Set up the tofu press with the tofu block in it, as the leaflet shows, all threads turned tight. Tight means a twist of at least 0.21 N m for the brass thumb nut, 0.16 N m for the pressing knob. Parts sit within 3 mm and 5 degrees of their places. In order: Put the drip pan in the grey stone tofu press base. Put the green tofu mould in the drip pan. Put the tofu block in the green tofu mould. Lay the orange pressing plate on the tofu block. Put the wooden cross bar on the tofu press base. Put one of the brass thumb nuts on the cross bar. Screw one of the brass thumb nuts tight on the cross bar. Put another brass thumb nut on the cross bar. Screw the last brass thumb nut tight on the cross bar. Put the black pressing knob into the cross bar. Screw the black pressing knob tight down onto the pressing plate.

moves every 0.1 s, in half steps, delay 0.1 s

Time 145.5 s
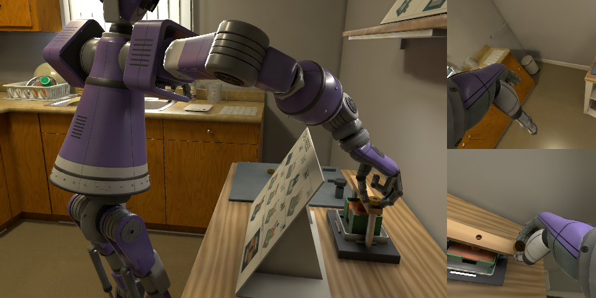C516 R586586439500600501585500447022t515529624i524566625m506565625r490543556e506508414 L452559633500600500438500421096t515512623i521394624m504394625r487393622e375553606

R498502498498610502500
R498502498498608502500
R498502498498610504500
R500502498498608504500
R500502498498610502500t502516495m500496498
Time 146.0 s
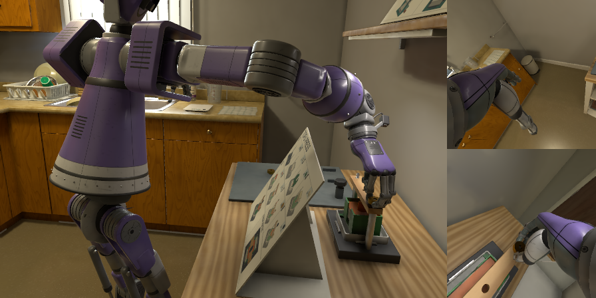C516 R586585439500600500497500400022t515528625i524565625m506564624r490543556e524514429 L452559633500600500438500421096t515512623i521394624m504394625r487393622e375553606

R498502500500602502500
R498502500500568502500
hold
hold
hold
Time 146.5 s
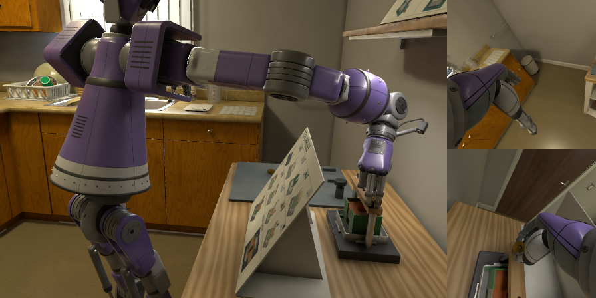C516 R586586440500600500448500414022t515528624i524565625m506564624r490543556e531517438 L452559633500600500438500421096t515512623i521394624m504394625r487393622e375553606

R498500498500494500500t502512497i499495499m500497499
R498500498500482500500t501505499i500498500m500499500
R498500496500448500500t500499500i500501500m500501500
R500500496500416498500t499499500m500501500
R500502498502400498500t499499500i500502500m500502500e447482435
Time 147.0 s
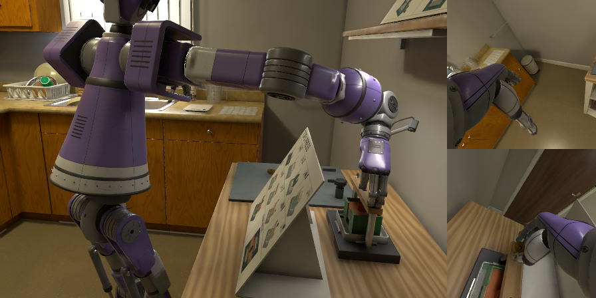C516 R586585439500600500481500402026t516525625i524566625m506565624r490543556e527515432 L452559633500600500438500421096t515512623i521394624m504394625r487393622e375553606

R498502500500396500500t498499500i500502500m500502500
R498500500500398500500t499500499i500501500
R498500500502398498500e434482442
R498498502502400498500
R498498502502396498500
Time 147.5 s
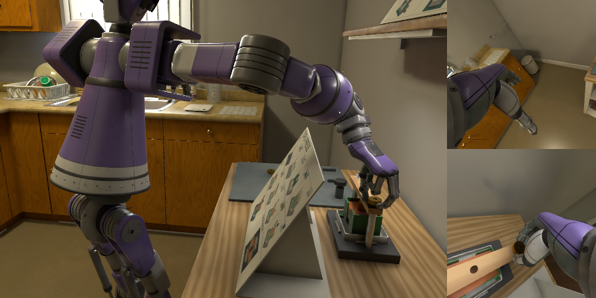C516 R586586439500600500568500427028t515524624i524567625m506567624r490543556e511510417 L452559633500600500438500421096t515512623i521394624m504394625r487393622e375553606

R500498502502396498500m500501500r500499503
R500498502502398498500i500501500r500499505e448478474
R498498504502412498500r500499505
R498496504502428498500r500499503
R500496502502436498500
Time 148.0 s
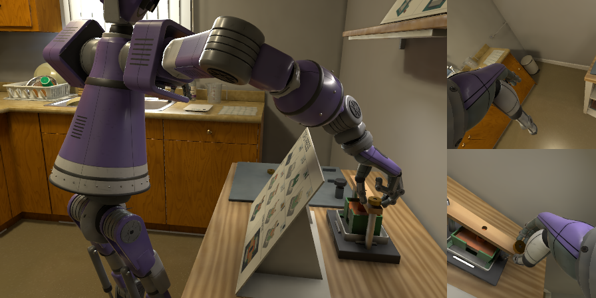C516 R586586439498600500600502502029t515524624i524569625m506568624r490541562e501503411 L452559633500600500438500421096t515512623i521394624m504394625r487393622e375553606

R502496500500446496500
R504496498500452496500
R502498498502450498500
R500500500502442500500
R498502502500438500500
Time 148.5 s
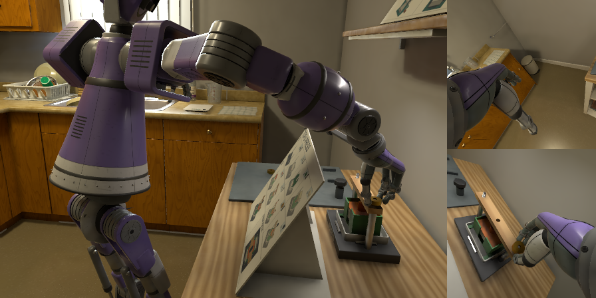C516 R586585439499600500583501555029t515524624i524569625m506568624r490541562e499510410 L452559633500600500438500421096t515512623i521394624m504394625r487393622e375553606

R498502502500428498500
R500502502500410498500
R500502502500402498500
R500502502500400498500
R500500500498422498500
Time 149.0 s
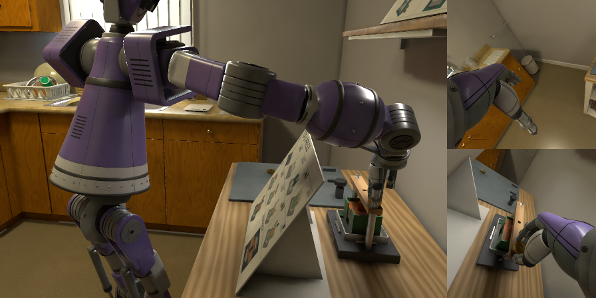C516 R586586439500600501521499598029t515524624i524569625m506568624r490541562e513522419 L452559633500600500438500421096t515512623i521394624m504394625r487393622e375553606

R502498500498464500500r500500501
Rm500501500r500500502
Rm500501500r500500503
Rm500501501
Rt500504501i499496501m500497501r500499502
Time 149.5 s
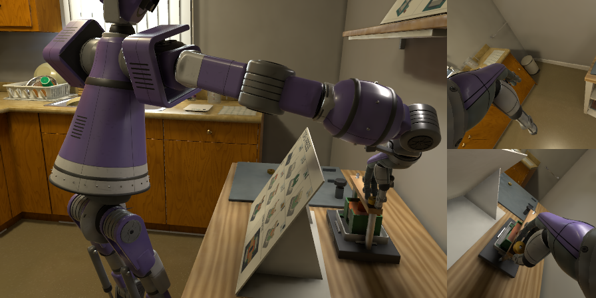C516 R586586439500600500505500600030t515524624i524569625m506569625r490541565e518521423 L452559633500600500438500421096t515512623i521394624m504394625r487393622e375553606

R500500502500504500500t500504500
R500498500500512500500t500505500i500495500m500495500r500500501
R498500500500520500500t500502499i500498499m500499499
R498502498500542500500t501507499i500496499m500498499r500500499
R500502498498576502500t502513497i499494498m500495498r500500497
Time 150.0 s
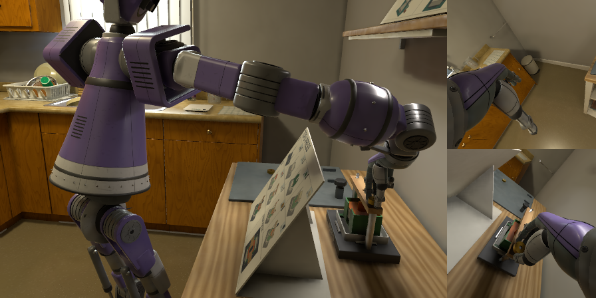C516 R586586439499600499532501595023t515527624i524565626m506566625r490540566e513521418 L452559633500600500438500421096t515512623i521394624m504394625r487393622e375553606

R500500498500596502500t502516496i499492498m500493498
R500498496500592500500t502514496r500500497
R500498496500584500500r500500497
R500498498500572498500r500500497
R500496498500558498500m499493497r500500497e498436502
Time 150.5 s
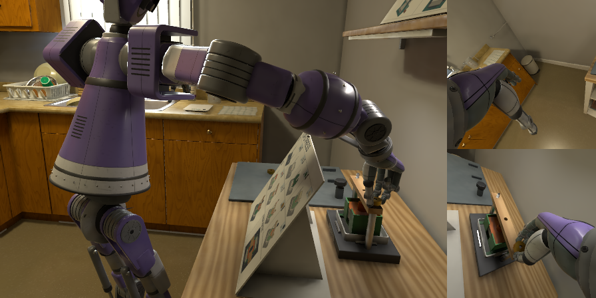C516 R586586439499600499586501550022t516529624i525565626m507566625r490540561e499509410 L452559633500600500438500421096t515512623i521394624m504394625r487393622e375553606

R502496498500550500500
R500498498502546500500r500501497e513452515
R498498500500546500500e507472510
R498498500500548500500t500511497m500494498r500501498
R498500498500552502500t501512497m500493498r500501499
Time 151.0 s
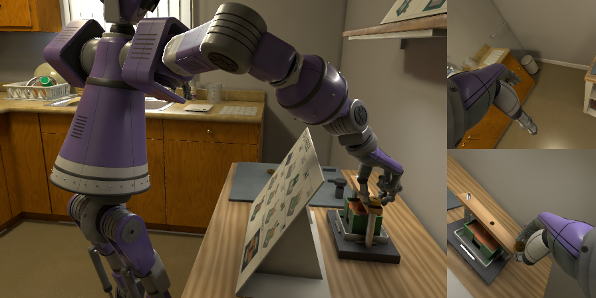C516 R586586440500600500600500508022t515529624i525565626m506566625r490541557e501500412 L452559633500600500438500421096t515512623i521394624m504394625r487393622e375553606

R498502498500572502500r500501499
R498502498500592502500r500501499
R498502498498602502500i498491497r500501499e544534521
R498502498498608502500
R498502498498608502500
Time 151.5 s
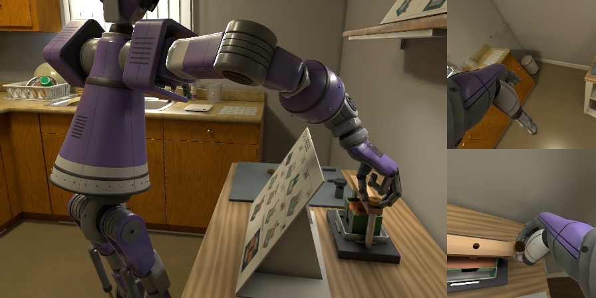C516 R586586440500600501572500430022t516528624i524564625m506565625r490543556e510507417 L452559633500600500438500421096t515512623i521394624m504394625r487393622e375553606

R498502498498610502500
R498502498498608502500
R498502498500608502500t501514496i498493498m500495498
R498502498500610502500
R498502498498602502500
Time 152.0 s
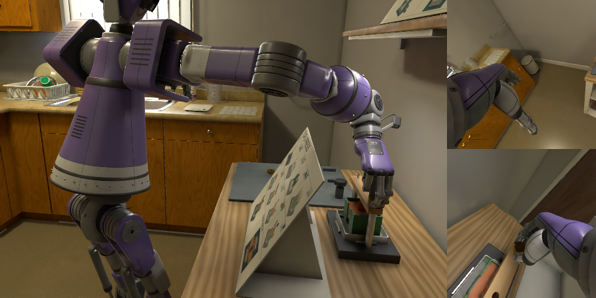C516 R586586439501600501466501406022t516527624i524563625m506564625r490543555e527515433 L452559633500600500438500421096t515512623i521394624m504394625r487393622e375553606

R498502500498564502500
R498500500500524502500
hold
hold
R498500500500492500500t500512497i499495499m500497499
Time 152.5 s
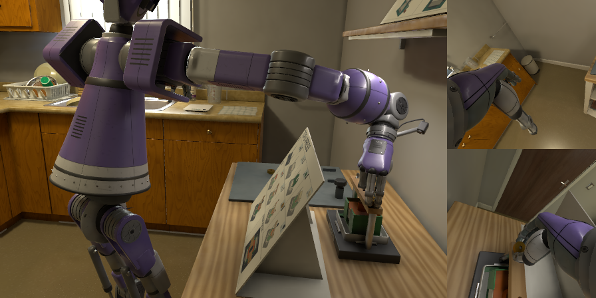C516 R586586439500600500448500415022t516527624i524563625m506564625r490543555e531517439 L452559633500600500438500421096t515512623i521394624m504394625r487393622e375553606

R498500498500480500500t500505499i500498500m500499500
R498502498500448498500t500499500i500500499m500501500
R498502498500416498500t499499500i500501500m500501500
R498500498500400500500t499499500i500502500m500502500e452480439
R498500498500396500500t499499500i500502500m500503500
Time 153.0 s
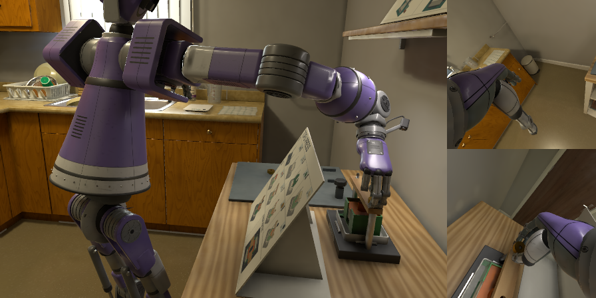C516 R586586439500600500499500400026t517525625i524566625m506566625r490543555e524513429 L452559633500600500438500421096t515512623i521394624m504394625r487393622e375553606

R500500500502396498500m500502500
R500498500502396498500t499499500i500501500
R500498502502398498500
R498498502502396498500e435474456
R498498502500394498500i500501500m500501500r500498504
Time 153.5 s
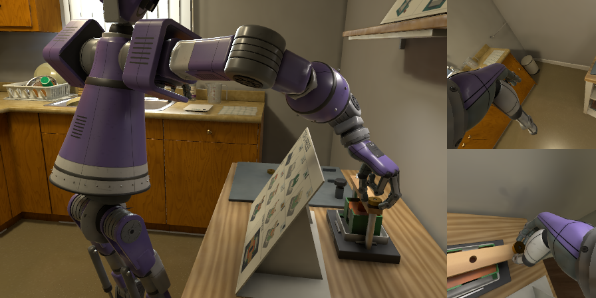C516 R586586439499600500581501441029t516524625i524567625m506568625r490543555e508506415 L452559633500600500438500421096t515512623i521394624m504394625r487393622e375553606

R498498502502400498500i500501500r500499505
R498496502502416498500r500499504
R500496502502430496500t500501500
R500496504502440496500
R502494500500446496500
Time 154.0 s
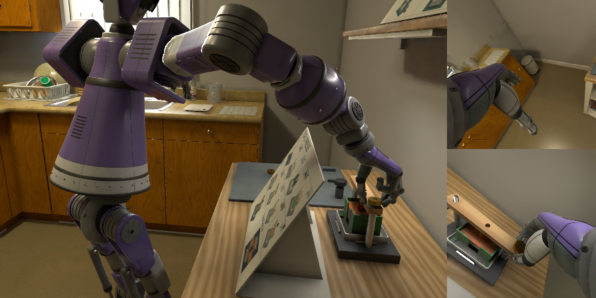C516 R586586439499600500599501512030t516524625i524569625m506569625r490541560e502498413 L452559633500600500438500421096t515512623i521394624m504394625r487393622e375553606

R504496498500454498500e491520491
R502500498500456498500r500500501
R498500500502448500500r500499502
R498502500500440500500r500499503
R500502504500432500500t499500500r500499503
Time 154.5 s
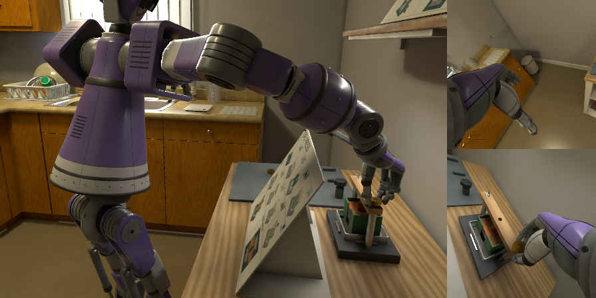C516 R586586439500600500582500557029t516524625i524569625m506569625r490540562e500511410 L452559633500600500438500421096t515512623i521394624m504394625r487393622e375553606

R500502504500418500500r500500502
R500502502500406498500
R500502500500400498500r500500501
R500500500500408498500r500500501
R502498502500448498500r500500501
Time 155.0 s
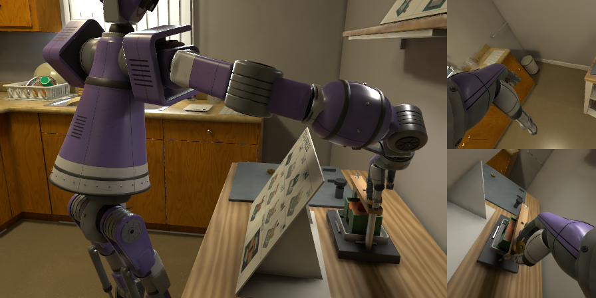C516 R586586439500600501513499599029t515524625i524569625m506569625r490540565e516521421 L452559633500600500438500421096t515512623i521394624m504394625r487393622e375553606

R500500500498482500500r500500501
hold
hold
hold
Rt500502500
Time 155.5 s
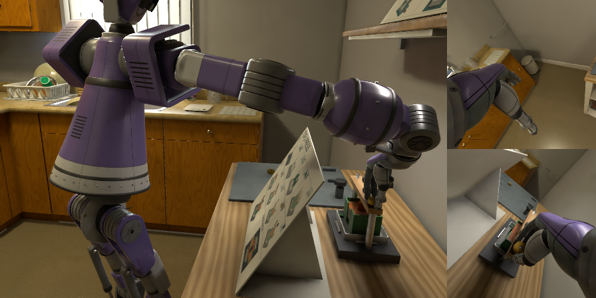C516 R586586439500600500505500600029t515524625i524569625m506569625r490540566e518521423 L452559633500600500438500421096t515512623i521394624m504394625r487393622e375553606

R500500500500504500500t500506500i500495500m500496501
R500498500500508500500t500506500
R500498500500514500500t500501499i500495500m500495500
R500500500500526500500t501504499i499498500m500498499
R500502498498558502500t501511497i499497499m500497498r500500499e445506458
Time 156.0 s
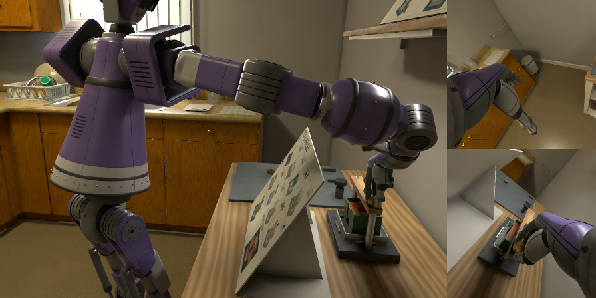C516 R586586439500600500517500598024t514526625i524565626m506565626r490540566e515521420 L452559633500600500438500421096t515512623i521394624m504394625r487393622e375553606

R498502498498588502500t502517496i499495498m500495498r500500497
R498498498500596500500t503517496i499493498m500494498
R500496498502590500500t503515496r500500497
R500498500502578500500i498491497r500500497
R500496500500564498500m499493497
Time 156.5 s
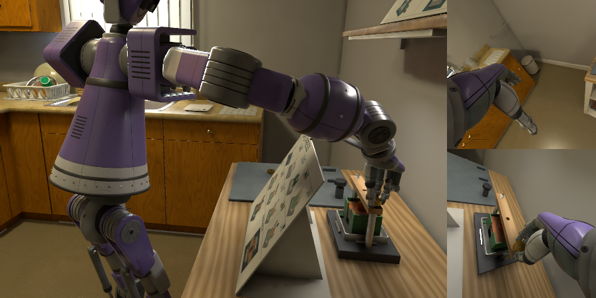C516 R586586439499600500583501556021t515530624i524566626m507565625r490540562e499512410 L452559633500600500438500421096t515512623i521394624m504394625r487393622e376553607

R500496500500554498500r500500497e504434506
R500496500502552500500
R500498502502548500500i499491498m500494498r500501497e511464511
R500498502500546502500
R498498502500554502500e500514498
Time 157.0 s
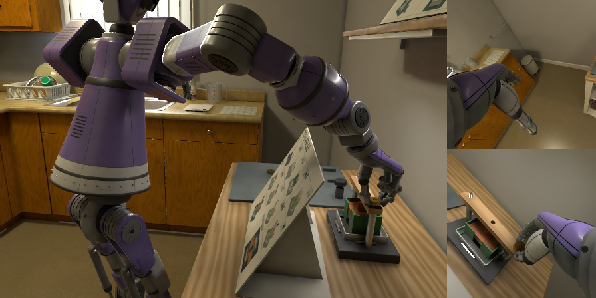C516 R586586439499600500599501511021t514529624i524566626m506565625r490541557e501500412 L452559633500600500438500421096t515512623i521394624m504394625r487393622e375553606

R498502500500570502500r500501499
R500502500500586500500
R500500500500596500500
R500502500498604502500r500501499
R500502500498608504500e565534542
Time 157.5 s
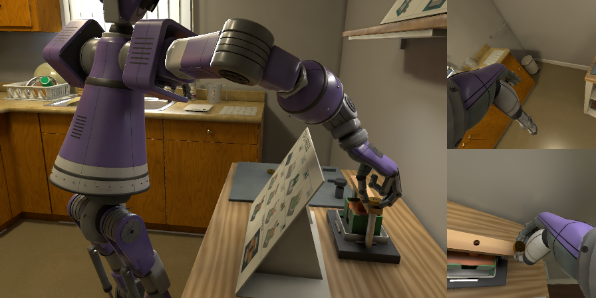C516 R586586439501600501577500436021t514529624i524565625m506564625r490542556e509506416 L452559633500600500438500421096t515512623i521394624m504394625r487393622e375553606

R500502500498604504500
R498502500498566502500
hold
R498500498500506502500t505515496i498493498m500495498
hold
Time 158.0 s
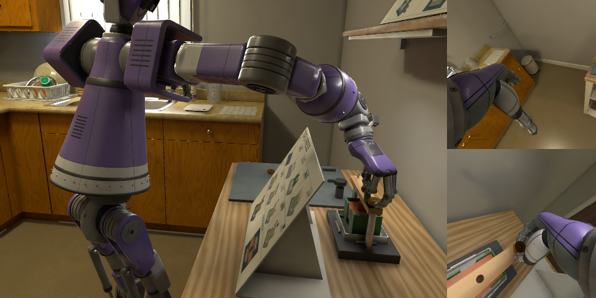C516 R586586440501600500536500407021t513528624i524565625m506564625r490543556e518511422 L452559633500600500438500421096t515512623i521394624m504394625r487393622e375553606

Rt505518495i498492497m500494498
R498502498500504502500t506528490i498486496m499489496r500500501
R500502498500512500500t507534486i498483494m499487494
R500500498500544500500t506534486i497482494m499486495
R500500498500576502500
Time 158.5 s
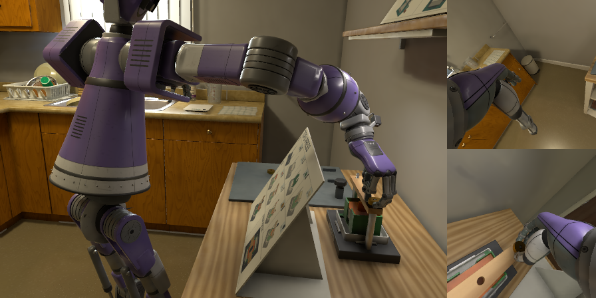C516 R586586439501600500522500402020t514529624i524564625m506563624r490543557e520512425 L452559633500600500438500421096t515512623i521394624m504394625r487393622e375553606

R500500498500560502500m500487495r500500499
Rt508535485
R498500498500504500500
hold
R498502500498504500500t511535485
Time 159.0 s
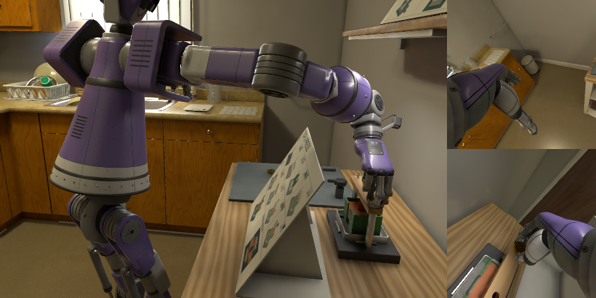C516 R586586439500600500495500400020t511529624i523563625m506563625r490543556e525514430 L452559633500600500438500421096t515512623i521394624m504394625r487393622e375553606

R498502498500522500500
R498500498500542502500
R500500498500552502500
R500502498500554500500
R498500498500536500500t514535485m499486494
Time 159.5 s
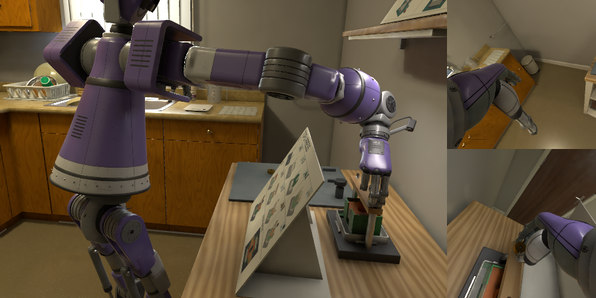C516 R586586439500600500457500410019t508529624i524563625m506564625r490543556e530516436 L452559633500600500438500421096t515512623i521394624m504394625r487393622e375553606

hold
hold
Rt514529490i498488496m499488495
Rt506511497i499495498m500495498
Rt500499500i500501500m501500500
Rt500499500m500501500
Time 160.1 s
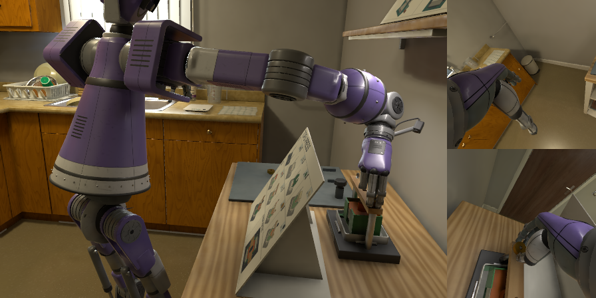C516 R586586439500600500455500411023t508526624i524564625m506565625r490543556e530516437 L452559633500600500438500421096t515512623i521394624m504394625r487393622e375553606

Rt500499500i499502500m500502500
Rt500499500i500503500m500503500
Rt501496499i500505500m500505500r500500501
Rt505493500i500508500m500507500r500499505
Rt506496500i500505500m500504500
Rr500499505
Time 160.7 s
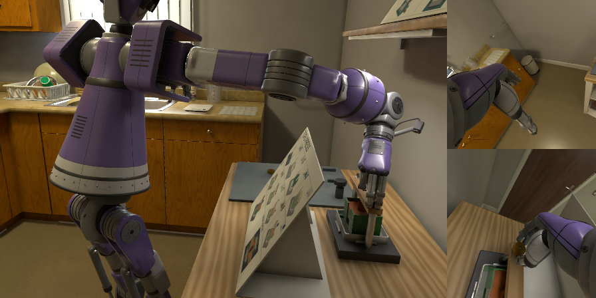C516 R586586439500600500455500411036t511521624i524571625m506572625r490542559e530516437 L452559633500600500438500421096t515512623i521394624m504394625r487393622e375553606

Rt502501500r500499505
R500500502500494500500t501501500r500499505
R500500502500486500500t501501500r500499503
R500500500500464500500
R500500498500440500500
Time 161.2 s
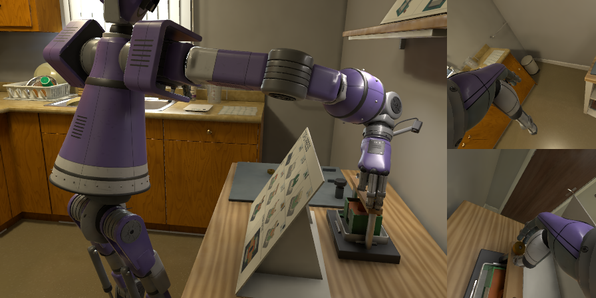C516 R586586439500600500463500407036t514521624i524572625m506572625r490540565e529516435 L452559633500600500438500421096t515512623i521394624m504394625r487393622e375553606

R498500498500430498500
R498500500500428498500e461484455
R500500500500428500500
R500500500502430500500
R500500500502456500500
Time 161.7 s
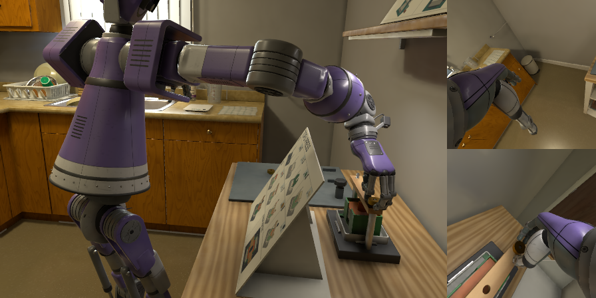C516 R586586439500600500529500404036t515521624i524572625m506572625r490540566e518511423 L452559633500600500438500421096t515512623i521394624m504394625r487393622e375553606

hold
R500500500500498500500
hold
Rt500502500i500498500m500498500
Rt500507500i500493500m500492500
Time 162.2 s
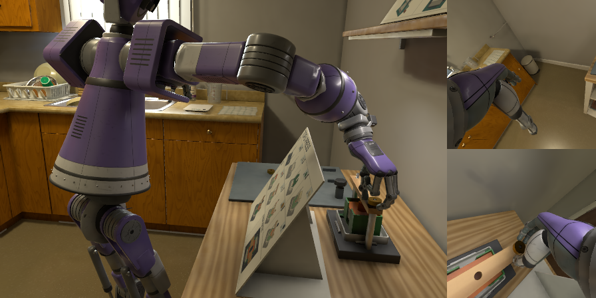C516 R586586439500600500541500409034t515522624i524571625m506571625r490540566e517510422 L452559633500600500438500421096t515512623i521394624m504394625r487393622e375553606

Rt500511500i500489500m500488500
Rt500511500i500489500m500490500
Rt501500500i499499500m500499500
Rt502512496i498496498m500496497r500500499
Rt503525491i498489496m499490494r500500497
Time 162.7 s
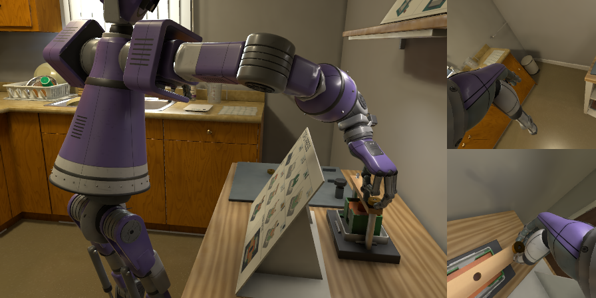C516 R586586439500600500541500409023t515527624i524566626m506564625r490540565e517510422 L452559633500600500438500421096t515512623i521394624m504394625r487393622e375553606

Rt504533486i498483494m499484492
Rt504532487m499485493r500500497
R502500500500508500500t505530489m500485494r500500497
R502500500500518500500t506529489i496483494
R504500500500546500500t508531488i496482494r500500497
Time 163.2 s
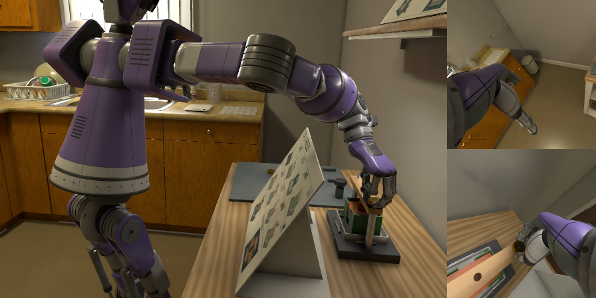C516 R586586439500600500535500406019t511530624i525565625m506561624r490540560e518510423 L452559633500600500438500421096t515512623i521394624m504394625r487393622e375553606

R504500500500572500500t508531487
R502500502500554500500t512531487r500501497
hold
Rt518531488m499486494
R502500500500502500500r500501499
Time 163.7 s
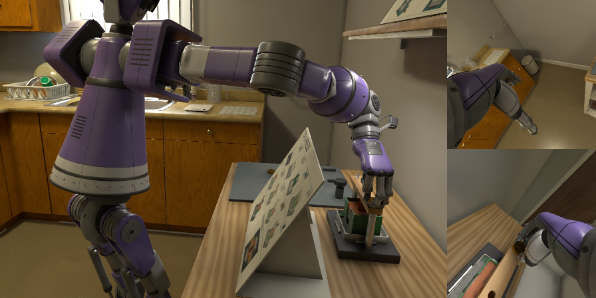C516 R585586439500600500501500400016t507531623i525563625m507560624r490541557e524513429 L452559633500600500438500421096t515512623i521394624m504394625r487393622e375553606

hold
R506500502502504500500t517531487i496482493m499489494r500501499
R506500500502526500500
R506500502500550500500t519531487
R506500502500540500500
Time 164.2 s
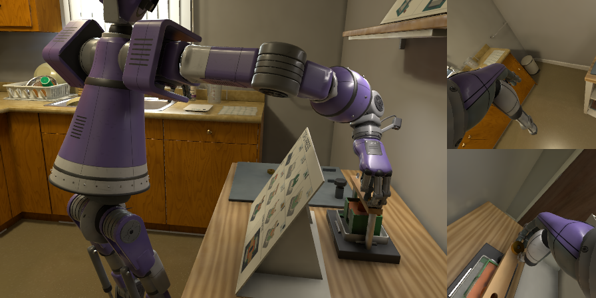C516 R585586439499600500479499402014t507532623i524563625m507559623r490543556e526514432 L452559633500600500438500421096t515512623i521394624m504394625r487393622e375553606

Rt511529489i497485495m499489495
R508500499
Rt512529488i497481494m499487495
Rt513525490
Rt513515495i497488496m500496498r500500502
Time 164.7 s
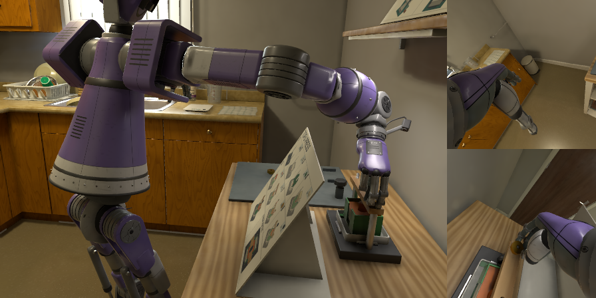C516 R585586439500600500476500403003t504540621i526562626m506553622r490543556e527515433 L452559633500600500438500421096t515512623i521394624m504394625r487393622e375553606

Rt510496501i497500499m500510502r500499505
Rt510481504i499510500m500517503r500499505
Rt511479504i500512500m500519503r500498507
Rt511481503i499511500m500514502r500499505
Rt505492500i499505499m500506500r500499504
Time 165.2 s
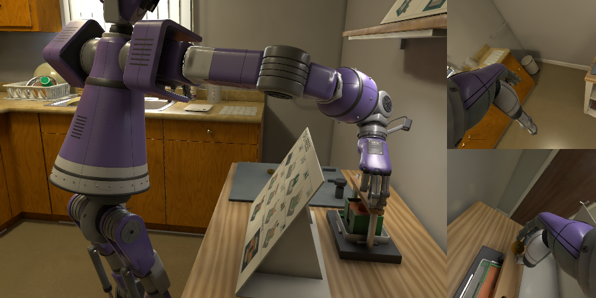C516 R586586439500600500476500403040t515519625i525575626m506573625r490540564e528515433 L452559633500600500438500421096t515512623i521394624m504394625r487393622e375553606

Rt501499500i499500500
R498496500t499502500
R500476500
R504456504
R526462522498488500500
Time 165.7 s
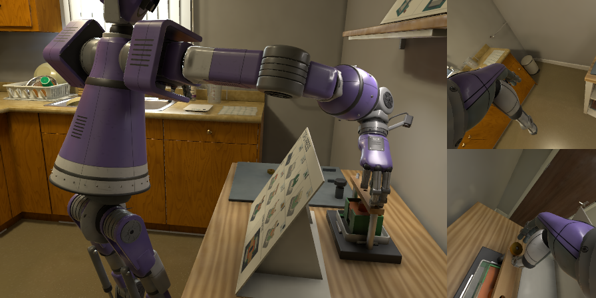C516 R587580440500600500477500403042t515518625i524575626m506575625r490540566e527514432 L452559633500600500438500421096t515512623i521394624m504394625r487393622e375553606

R553478546496472500500
R569502563496464500500
R571516571496464498500
R556518584496462498500e533512564
R535512598496460498500e526506554
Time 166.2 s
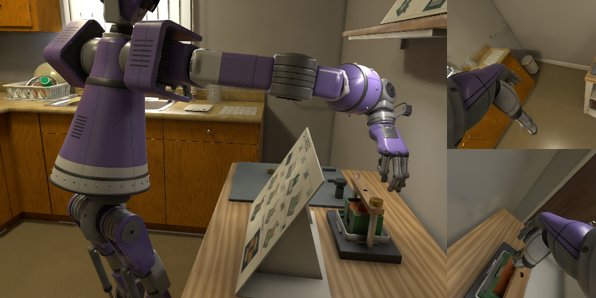C516 R603581460500600496510496401042t515519625i524575626m506575625r490540566e536518447 L452559633500600500438500421096t515512623i521394624m504394625r487393622e375553606

R513502605498460498500e517502539
R491500607498462498500
R477490606500462498500
R469490602500462500500
R463486601500462500500
